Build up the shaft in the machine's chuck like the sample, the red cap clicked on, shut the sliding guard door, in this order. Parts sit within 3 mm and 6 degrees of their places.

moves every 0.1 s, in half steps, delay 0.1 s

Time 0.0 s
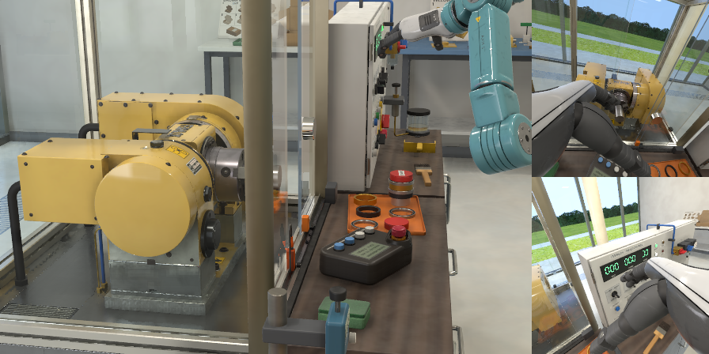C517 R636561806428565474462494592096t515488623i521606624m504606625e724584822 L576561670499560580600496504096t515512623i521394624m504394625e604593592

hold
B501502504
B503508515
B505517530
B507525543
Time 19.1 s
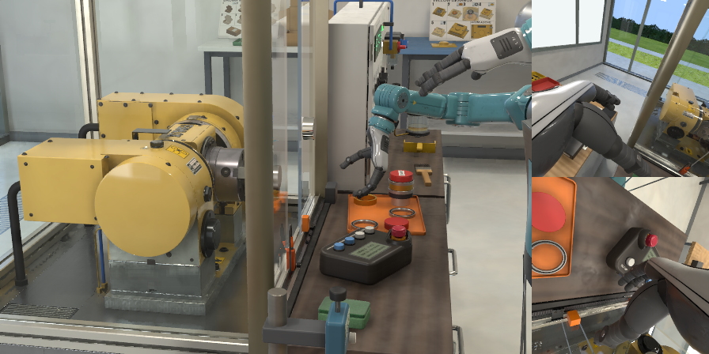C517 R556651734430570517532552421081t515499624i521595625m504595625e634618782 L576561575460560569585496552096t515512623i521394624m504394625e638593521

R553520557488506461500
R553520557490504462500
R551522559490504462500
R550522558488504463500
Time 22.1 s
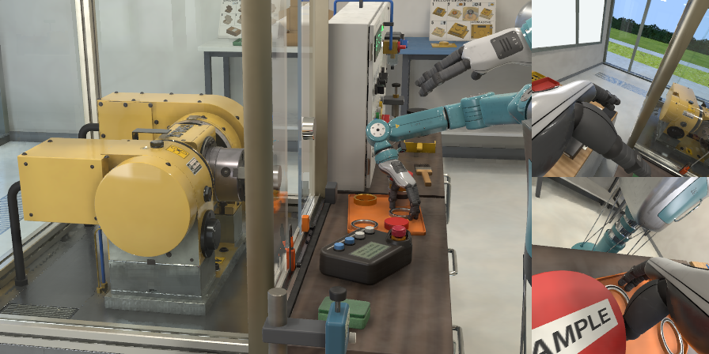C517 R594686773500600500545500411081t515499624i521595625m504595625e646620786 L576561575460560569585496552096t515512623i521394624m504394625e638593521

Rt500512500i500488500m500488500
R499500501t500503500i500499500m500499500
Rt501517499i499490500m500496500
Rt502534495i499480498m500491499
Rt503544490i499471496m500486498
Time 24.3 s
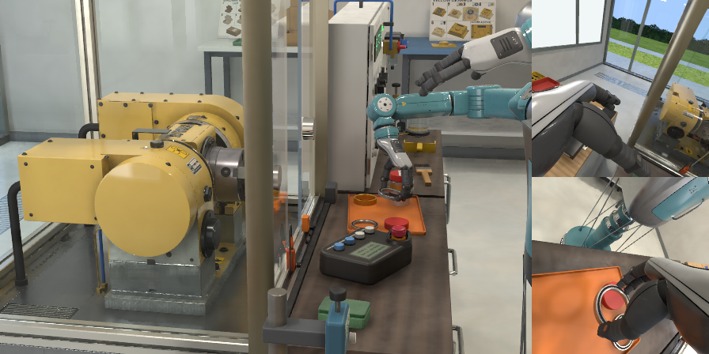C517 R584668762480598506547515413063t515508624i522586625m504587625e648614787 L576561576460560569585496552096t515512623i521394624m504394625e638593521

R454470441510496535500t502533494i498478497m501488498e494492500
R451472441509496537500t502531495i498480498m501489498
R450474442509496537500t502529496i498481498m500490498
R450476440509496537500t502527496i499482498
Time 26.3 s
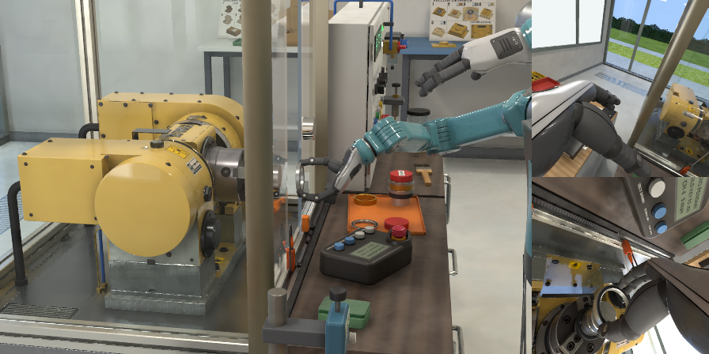C517 R521641706402502520489576436064t516507624i521586625m504587625e614633763 L575561575460560569585496552096t515512623i521394624m504394625e637593521

Rt501528496i500482498
hold
Rt500529496i499481498
R500502500
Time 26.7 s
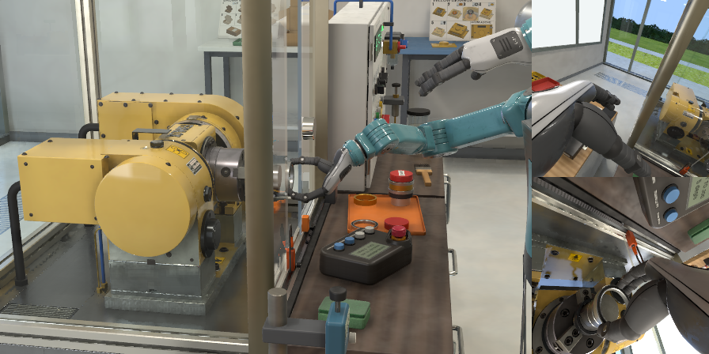C517 R517640705402500520487576437064t516508624i522586625m504587625e612633761 L576561576460560569585496552096t515512623i521394624m504394625e638593521

R497502500
R489502503501498501500
R477502506501496501500
R477500506t502530495m501489498
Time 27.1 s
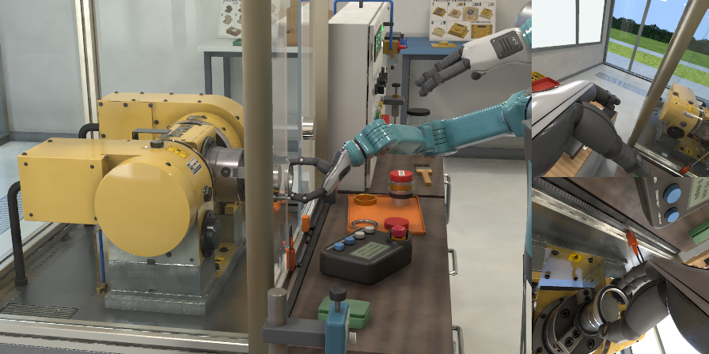C517 R516641705402500519487577437064t514508624i521586625m503587625e612633761 L576561575460560569585496552096t515512623i521394624m504394625e638593521

R479500504
R482500504
R480500503
R469500506
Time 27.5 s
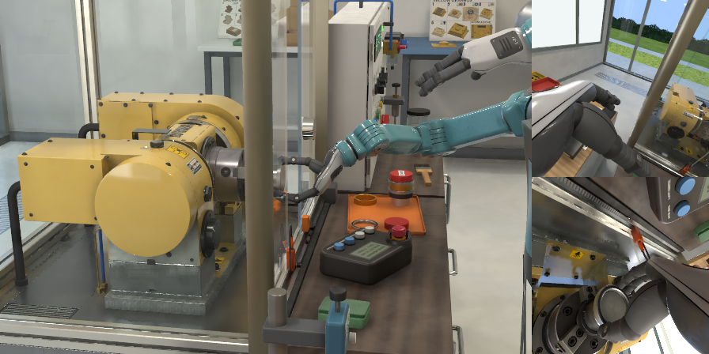C517 R511641706402499518488577437064t515508624i521586625m504587625e611632759 L576561575460560569585496552096t515512623i521394624m504394625e638593521

R462500507e486486489
R460500506
R465500507t502529496
R472500506
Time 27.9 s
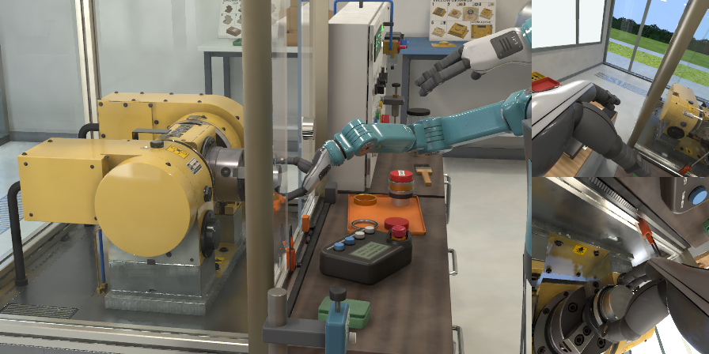C517 R504641708402499518488577437064t515508624i521586625m504587625e608630757 L576561575460560569585496552096t515512623i521394624m504394625e638592521

R480500503
R490500502
hold
hold
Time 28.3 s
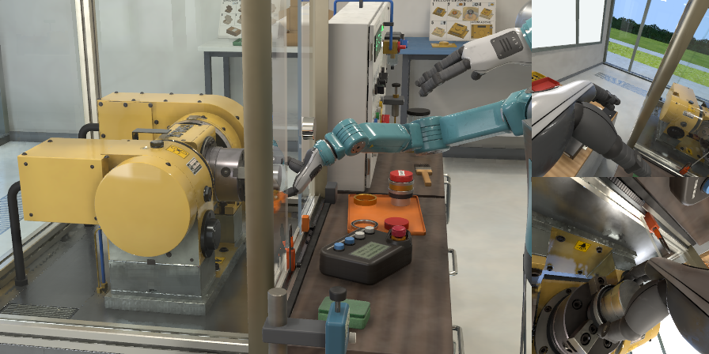C517 R500641708402499518488577437064t515507624i521586625m504586625e606629755 L576561575460560569585496552096t515512623i521394624m504394625e638592521

R499500501t501521498i499487499m500493499
R500500500t500507500i500495500m500498500
Rt500499500i500501500m500501500
Rt500499500i500501500m500501500
Rt500499500i500502500m500502500
R503500500t500498500i500502500m500502500
R521500496t500494500i500505500m500506500
R547500492t500490500i500510500m500510500
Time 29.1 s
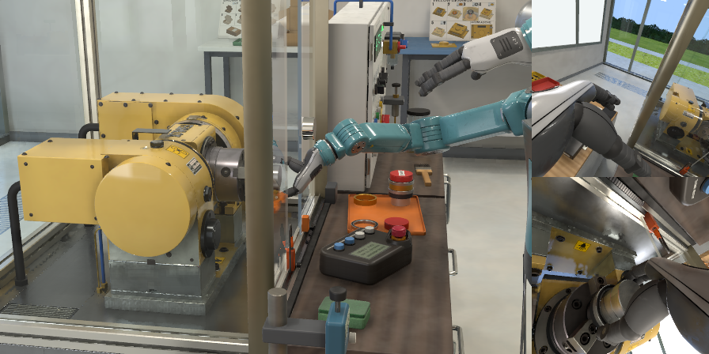C517 R501641708402499518488577437070t515504624i521589625m504589625e606629755 L576561575460560569585496552096t515512623i521394624m504394625e638592521

R575500492501498501500t500493500i500508500m500507500
R592502495506494500500i500504500e543506548
R584506512514486497500e547486558
R563508531521478496500t500501500e547470560
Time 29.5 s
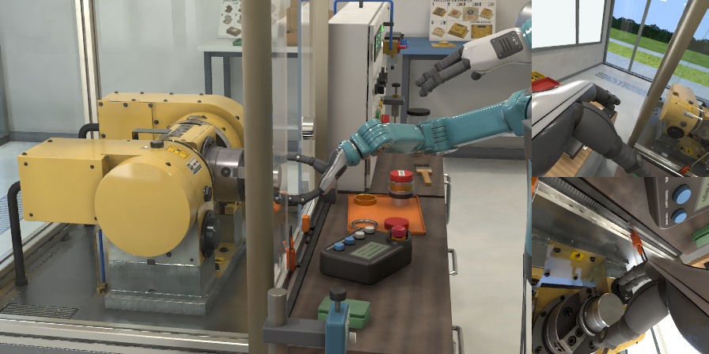C517 R517641707401499515490579439086t515496624i521597625m503597625e613632762 L576561575460560569585496552096t515512623i521394624m504394625e638593521

R546508539525472494500
R536508541528470494500
R530508541528472494500
R529508542528472494500
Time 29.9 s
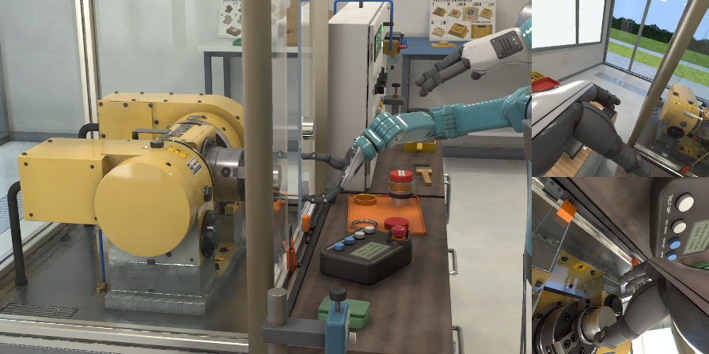C517 R526643714400502495504589454085t515497624i521597625m503597625e622625773 L576561576460560569585496552096t515512623i521394624m504394625e638593521

R527508544528472494500
R526506545528472494500
R524508544528472494500
R524508544528472494500
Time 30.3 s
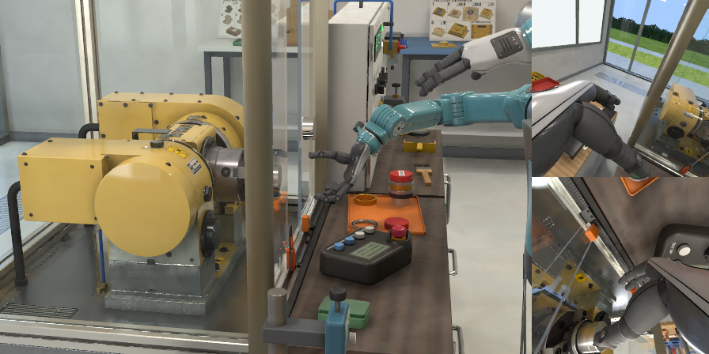C517 R532645723403509476515596475085t515497624i521597625m503597625e630617780 L576561576460560569585496552096t515512623i521394624m504394625e638593521

R524508544528472494500
R523508545528472494500
R522508544528472494500
R520508542528472494500
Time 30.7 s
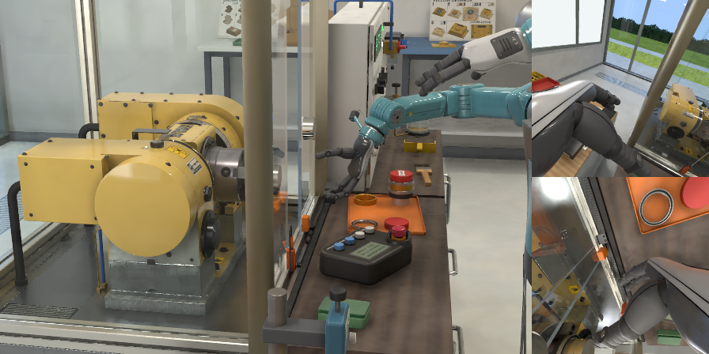C517 R538647731410520460522598499085t515497624i521597625m503597625e636613784 L576561575460560569585496552096t515512623i521394624m504394625e638593521

R520508542528472494500
R520508545528472494500
R520508545528472494500
R519508544528472494500
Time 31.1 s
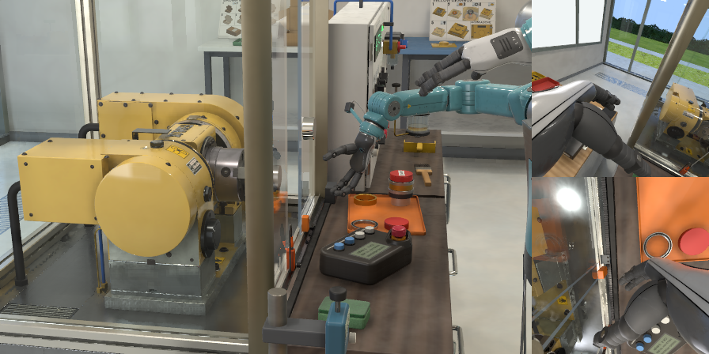C517 R543649740421533448524594524085t515497624i521597625m503597625e640610786 L576561575460560569585496552096t515512623i521394624m504394625e638593521

R519508541527472496500
R519508541527472496500
R519508544528472494500
R519508544528472494500
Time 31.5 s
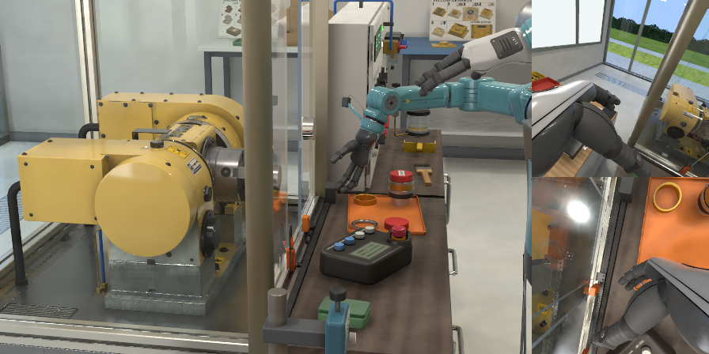C517 R547652749434547441520586547085t515497624i521597625m503597625e642609787 L576561575460560569585496552096t515512623i521394624m504394625e638593521

R517508542528472494500
R517510542528472494500
R517510542528474494500
R516510541528474494500
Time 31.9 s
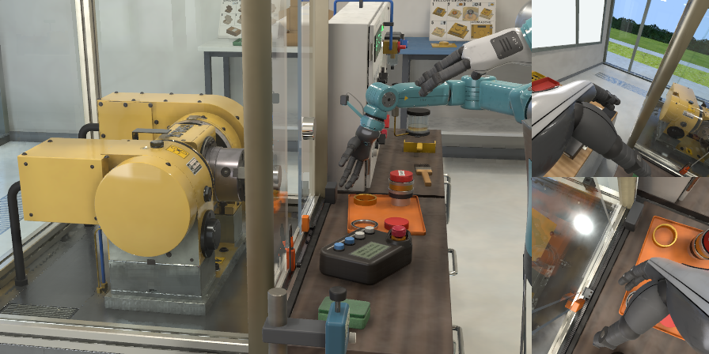C517 R552654758449562440511574567085t515497624i521597625m503597625e644608787 L576561575460560569585496552096t515512623i521394624m504394625e638593521

R517508539528472494500
R517510539528472494500
R517510539527472496500
R517510539525472494500
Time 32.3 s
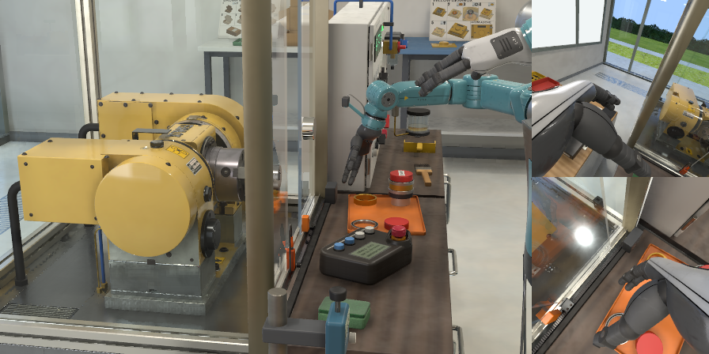C517 R556657767464576445499558581085t515497624i521597625m503597625e645607787 L576561575460560569585496552096t515512623i521394624m504394625e638593521

R517512539528474494500
R516512541528474494500
R517512539528472494500
R516512538528472494500
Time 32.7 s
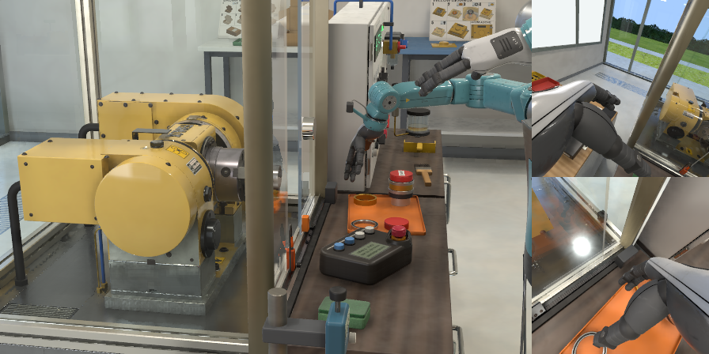C517 R560659776478587456484541590085t515497624i521597625m503597625e647607788 L576561575460560569585496552096t515512623i521394624m504394625e638593521

R516514538528472494500
R516516538527472496500
R517516537527472496500
R517516537528474494500
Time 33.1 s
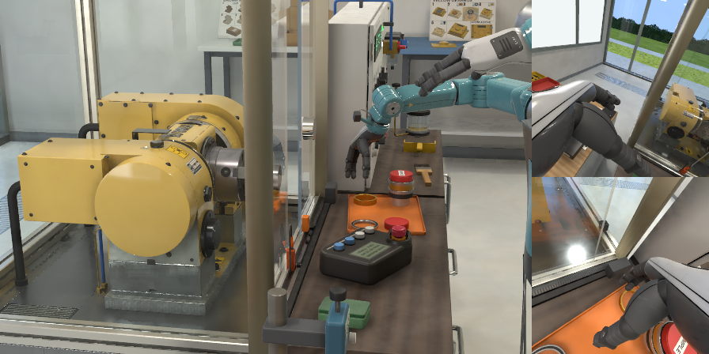C517 R564663784489595471466524591085t515497624i521597625m503597625e650606788 L576561575460560569585496552096t515512623i521394624m504394625e638593521

R516516538528474494500
R516520538527472496500
R519524538525472494500
R519528541524476496500
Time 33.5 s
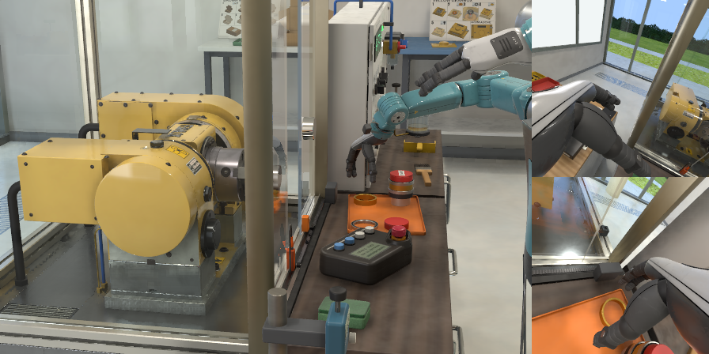C517 R568667793497599490449507585085t515497624i521597625m503597625e654606789 L576561575460560569585496552096t515512623i521394624m504394625e638593521

R516532535517484497500
R513532527510492498500
R506520514
R501508504
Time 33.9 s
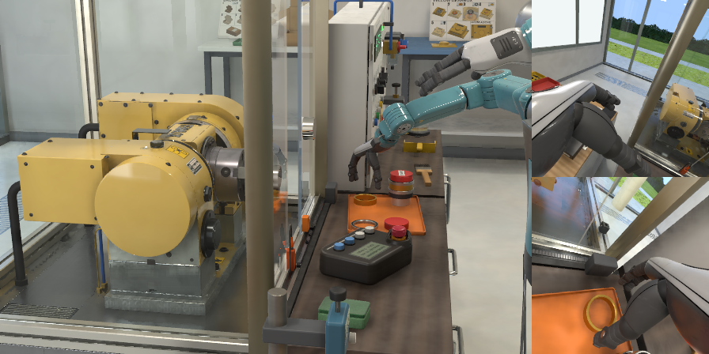C517 R571673800500600500440500580085t515497624i521597625m503597625e657606789 L576561576460560569585496552096t515512623i521394624m504394625e638593521

hold
hold
hold
R500516500t500505500i500495500m501495500
R500532500
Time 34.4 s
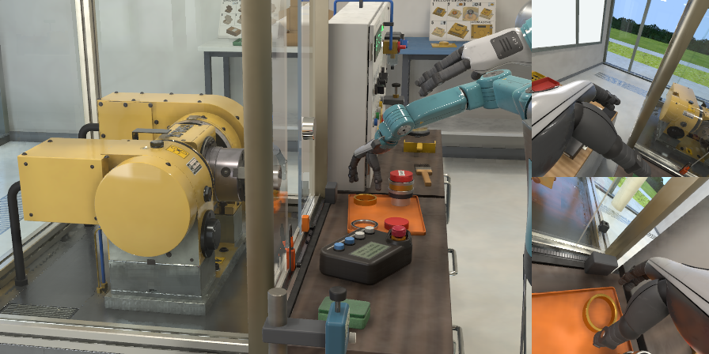C517 R571674800500600500440500580085t515497624i521597625m503597625e657606789 L576561575460560569585496552096t515512623i521394624m504394625e638593521

R501542501i500495500m500495500
R500542500t500507500i500496500
R500536500t500501500i500499500m500499500
R500524500
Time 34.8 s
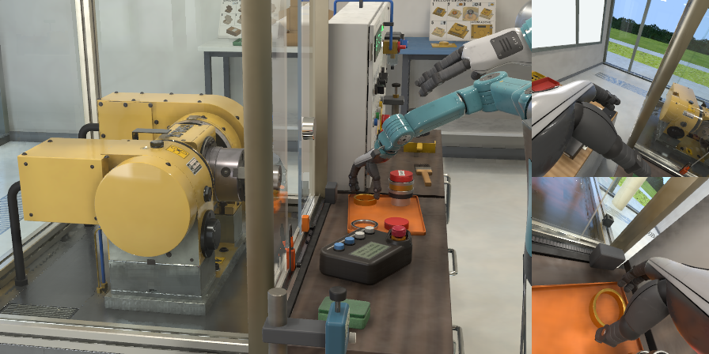C517 R571682800500600500440500580074t515503624i521591625m504592625e655608789 L576561576460560569585496552096t515512623i521394624m504394625e638593521

R500512500
R500504500
hold
hold
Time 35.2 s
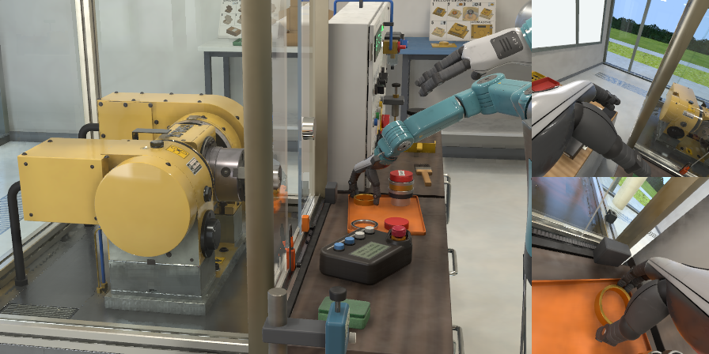C517 R571685800500600500440500580073t515503624i521591625m504592625e654609789 L576561575460560569585496552096t515512623i521394624m504394625e638593521

R500500500500502500500t500503500i500497500m500497500
R500500500500504500500t500509500i500492500m500491500
R500500500500504500500t500512500i500488500m500488500
Rt500504500i500497500m500499500
Rt501516499i499491500m500497500
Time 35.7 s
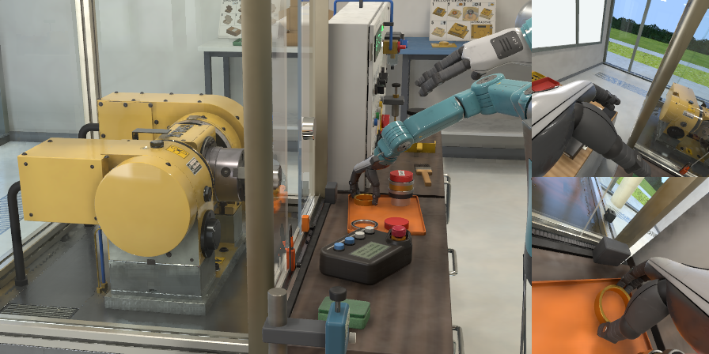C517 R571685800500600500442500581061t515509624i521585625m504585625e654609789 L576561576460560569585496552096t515512623i521394624m504394625e638593521

Rt502533494i499482498m500493498
Rt503542490i499474496m500487498
R500496500i499473496
R497478494t503542488i499469494m501482497
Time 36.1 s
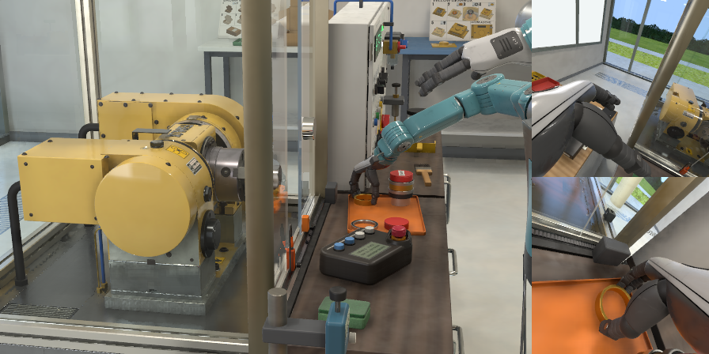C517 R571685800500600500442500581058t515512624i521585626m504585625e654609789 L576561576460560569585496552096t515512623i521394624m504394625e638593521

R493456485t503541488
R486440466493506501500t503539490i499472495m501484497
R481436456487512502500t503535491i499475495m500486497
R484450462486514503500t503532493i499478497m500487498
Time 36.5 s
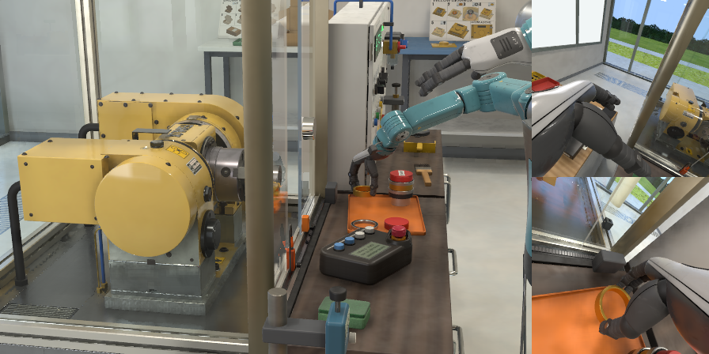C517 R569676795499600497444502583057t515512625i522584626m504585625e654608789 L576561576460560569585496552096t515512623i521394624m504394625e638593521

R490472476489512503500t502527494i499481497m500489498
R496488490t502525496i499484498m500491499
R497496497497502500500t502523497i499485499
hold
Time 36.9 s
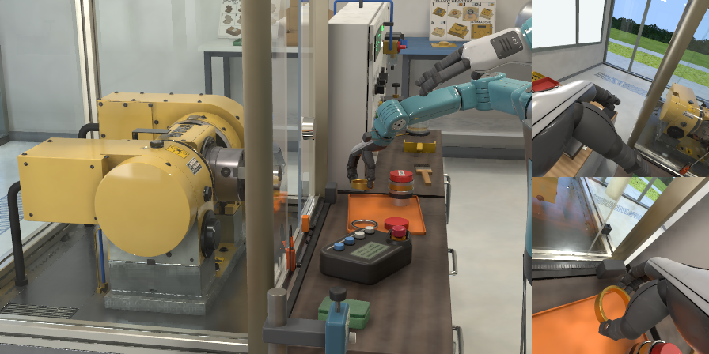C517 R567670791497600491450507586058t515511624i521583625m504584625e652607789 L576561576460560569585496552096t515512623i521394624m504394625e638593521

R500500500
Rt502528495i499483497m501490498
R499494493499502501500t503534493i499478497m501488498
R493484479494506500500t503537491i499476496m501487498
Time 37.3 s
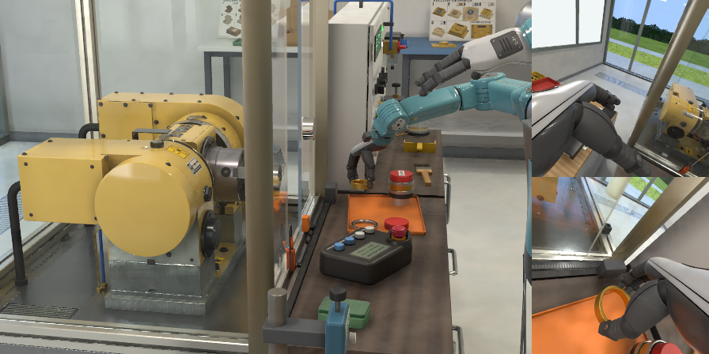C517 R567670791497599490450507586058t515510624i521583625m504584625e652607789 L576561576460560569585496552096t515512623i521394624m504394625e638593521

R487478468487512502500t503538491
R484478462482520504500t503537491
R484482465475526506500t503536492i499477496
R484484465472528506500t503533493i499478497m500488498
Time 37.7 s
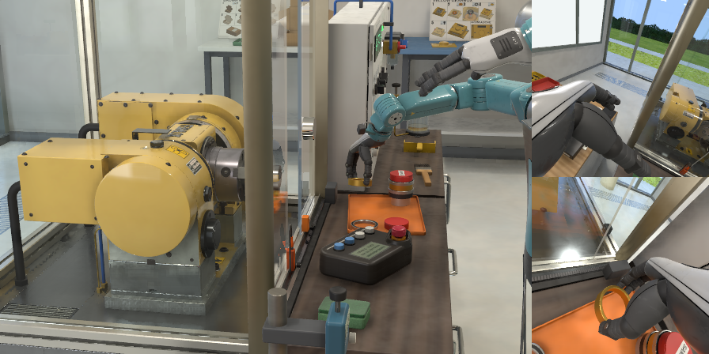C517 R564666783493598480460515590057t515511624i521583625m504584625e650608788 L576561575460560569585496552096t515512623i521394624m504394625e638593521

R486484466473528507500t502531494i499480497m500489498
R486486463475526506500t502529495i499481498
R486488463473526504500t502527495i499483498m501490498
R487488465472528506500t502526496
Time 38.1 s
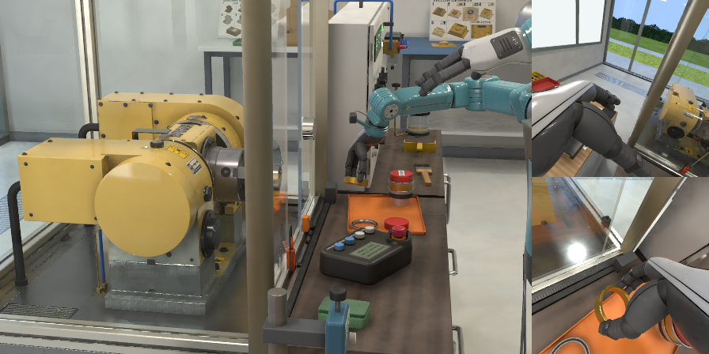C517 R561663775483592464477532592058t515511625i521583626m504584625e647608788 L576561576460560569585496552096t515512623i521394624m504394625e638593521

R487488465472528506500t502525496m501491498
R486488463473528507500t502527495m500490498
R486488463473528507500t502529495i499481498
R486488463472528506500t502530494i499480497m500489498
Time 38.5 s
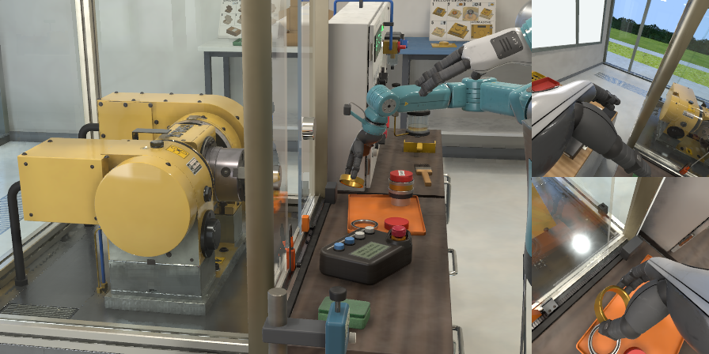C517 R557660767470582451494550587058t515511624i521584626m504584625e645609787 L576561576460560569585496552096t515512623i521394624m504394625e638593521

R486488463472526506500t502532494i500479497m501488498
R486490463473526504500
R487490462473528504500
R485490461473528507500i499479497
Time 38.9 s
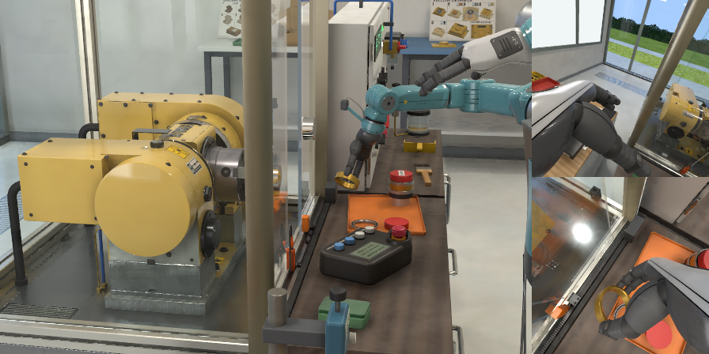C517 R554657759456570443508566574058t515511624i522583626m504584625e643610787 L576561576460560569585496552096t515512623i521394624m504394625e638593521

R484490462473528507500
R486490463472528506500
R486490463472526506500
R485490461473526507500
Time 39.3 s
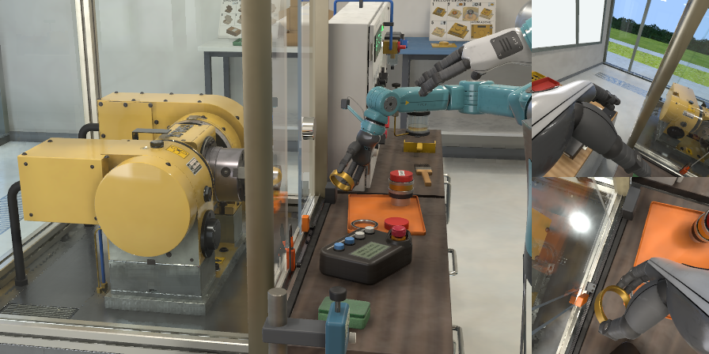C517 R550655751441555441519580557058t515511624i522583626m504584625e642611786 L576561576460560569585496552096t515512623i521394624m504394625e638593521

R485490461475528506500
R485490461473528504500
R483490461472528506500
R483492461473528507500t502531494i499480497m500489498
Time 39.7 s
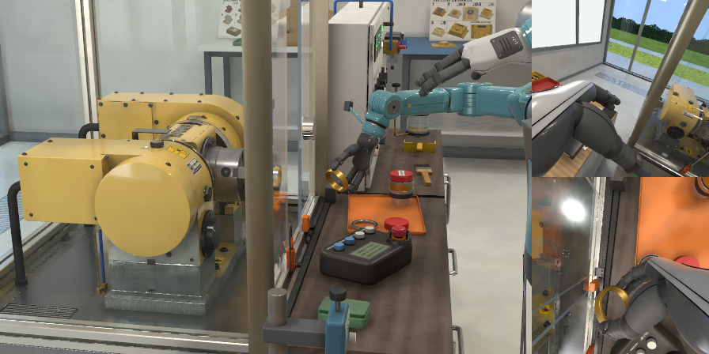C517 R546652743427541445525590535058t515511624i522583626m504584625e641612786 L576561575460560569585496552096t515512623i521394624m504394625e638593521

R484492459473528507500e491502497
R484490459472526506500
R483490461472526506500
R483490461473528507500
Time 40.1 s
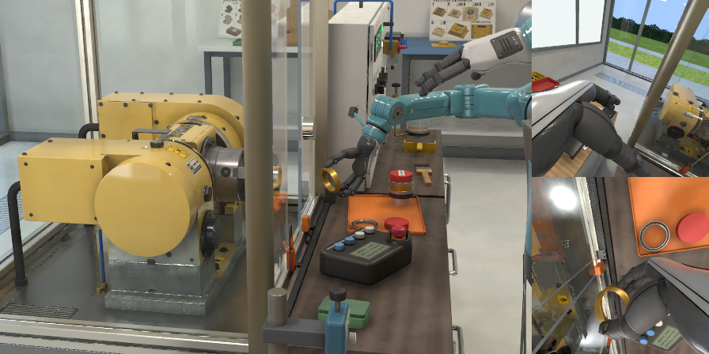C517 R542650734415527455525596511058t515511624i522583626m504584625e639613785 L576561575460560569585496552096t515512623i521394624m504394625e638593521

R481490459473528507500
R481490459472528506500
R480490461473528504500
R481492459473528504500
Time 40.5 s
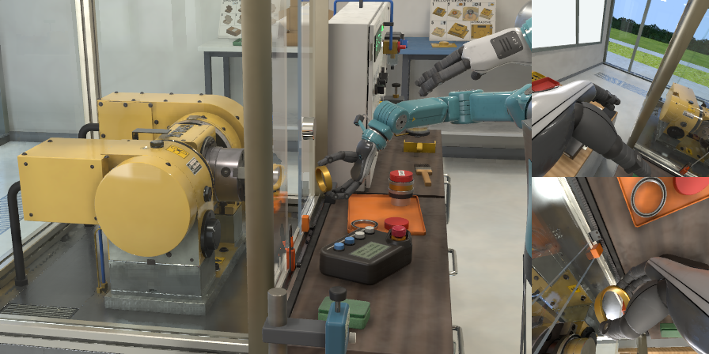C517 R537647726406515469520597487058t515511624i522583626m504584625e636617783 L576561575460560569585496552096t515512623i521394624m504394625e638593521

R480492458472528506500
R478490459472528506500
R477490461473528507500
R477490461473528507500
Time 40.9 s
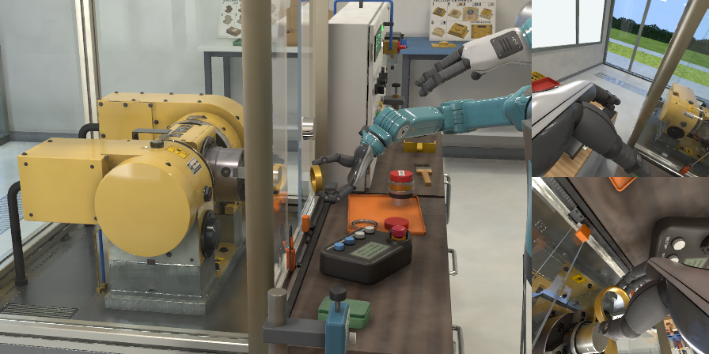C517 R532645718401507487511593465058t515511624i522583626m504584625e630622779 L576561576460560569585496552096t515512623i521394624m504394625e638593521

R476490459472528506500
R474490461472528506500
R470490462475528506500
R466490461475526506500
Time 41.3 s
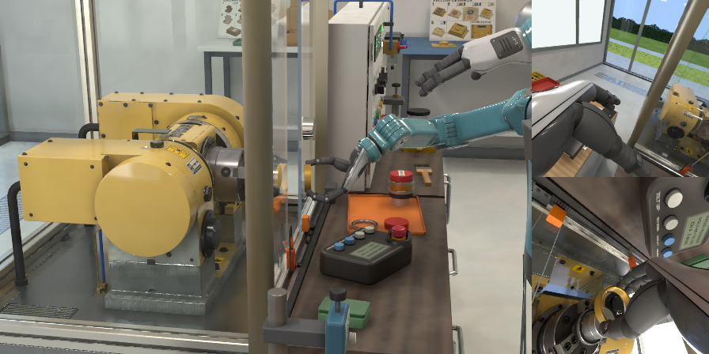C517 R527643711400501507498584446058t515511624i522583626m504584625e623631771 L576561576460560569585496552096t515512623i521394624m504394625e638593521

R460488464479520504500
R459492476489512503500e466508461
R467494488
hold
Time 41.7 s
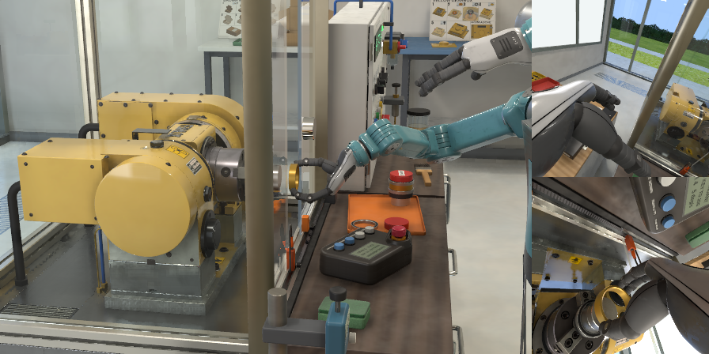C517 R519641705402500519488577437058t515511624i522583626m504584625e614636761 L575561575460560569585496552096t515512623i521394624m504394625e638593521

hold
R501500501499500501500
R500500500
hold
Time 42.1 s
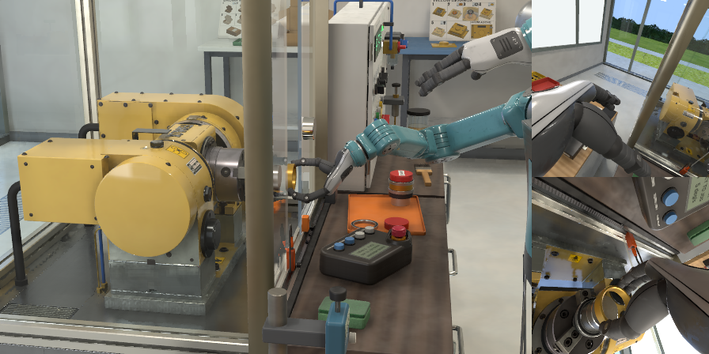C517 R518641705402500519487577437058t515511624i522583626m504584625e613636760 L576561576460560569585496552096t515512623i521394624m504394625e638593521

R497498500
R487498504
R477498506
R476500507
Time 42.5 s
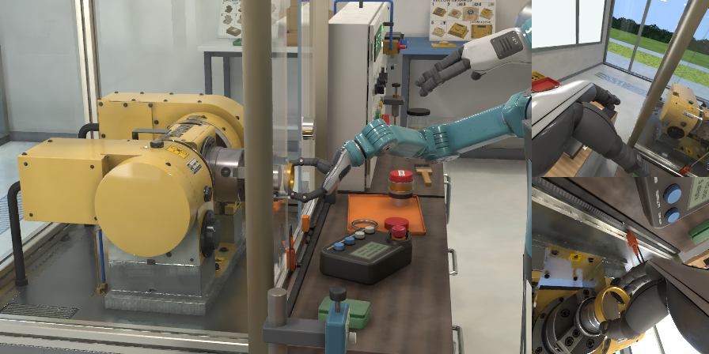C517 R516641705402500519487576437058t515511624i522583626m504584625e613636759 L576561575460560569585496552096t515512623i521394624m504394625e638593521

R477500506
R477498503t503530494i498480497m501489498
R475498503
R466500506
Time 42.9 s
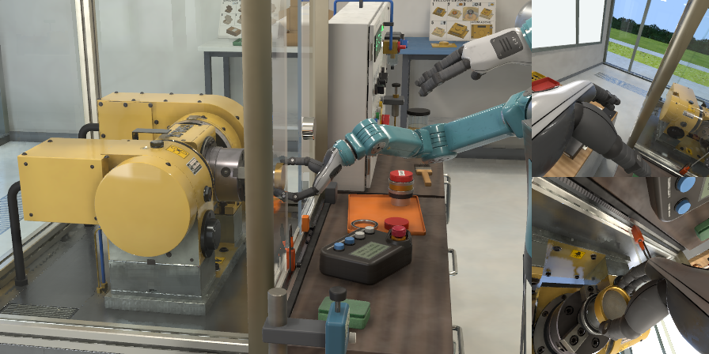C517 R511641707402500519487577437058t516511624i521583626m504584625e611635758 L576561576460560569585496552096t515512623i521394624m504394625e638593521

R460500509
R468500507
R479500504
R490498502
